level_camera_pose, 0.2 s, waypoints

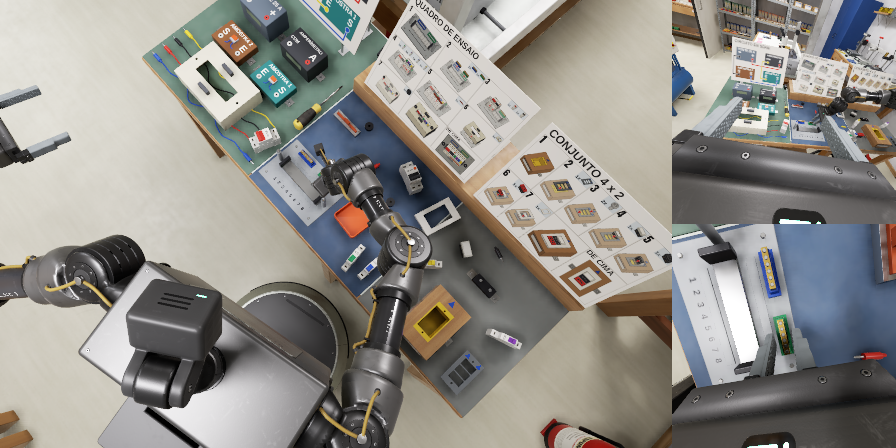R -27 1281 415, -16 94 31, 74 -9 66, 24. L -558 820 393, 77 29 57, 59 0 -81, 110. Base. Camera 2184, 0 98 21, 100 0 0
R493820354484594531574491566024 L360705348577529557559500419110 B500500500

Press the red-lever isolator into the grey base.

R500802350484594530574491566024
